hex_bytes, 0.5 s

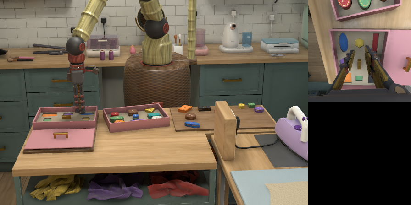R -335 746 2022, 1 100 1, 11 0 -99, 32. Camera 829, 0 34 94, 100 1 0

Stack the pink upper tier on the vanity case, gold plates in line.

55C7B682280280D897C19
